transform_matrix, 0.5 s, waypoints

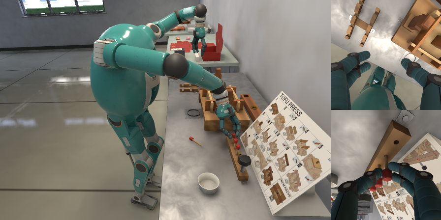R 579 -148 816, 40 -35 -85, 68 73 1, 10, tips 0 -14 145, 12 12 146, -12 15 146. L 310 330 1068, 1 0 -100, 71 -70 0, 56, tips 0 37 146, 12 -36 147, -12 -36 146. Base. Camera 578 -969 1418, -32 80 -51, 94 35 -5
right matrix: -0.616 0.681 0.396 0.579 0.581 0.732 -0.355 -0.148 -0.532 0.011 -0.847 0.816; gripper: 0.010; thumb: 0.000 -0.014 0.145; index: 0.012 0.012 0.146; middle: -0.012 0.015 0.146
left matrix: 0.702 0.713 0.006 0.310 0.713 -0.702 0.001 0.330 0.005 0.003 -1.000 1.068; gripper: 0.056; thumb: 0.000 0.037 0.146; index: 0.012 -0.036 0.147; middle: -0.012 -0.036 0.146
base: 0.000 0.000 0.000

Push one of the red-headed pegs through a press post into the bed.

right matrix: -0.616 0.681 0.396 0.579 0.581 0.732 -0.355 -0.148 -0.532 0.011 -0.847 0.830; gripper: 0.000; thumb: 0.000 -0.009 0.143; index: 0.012 0.010 0.145; middle: -0.012 0.009 0.145
left thumb: 0.000 0.038 0.146
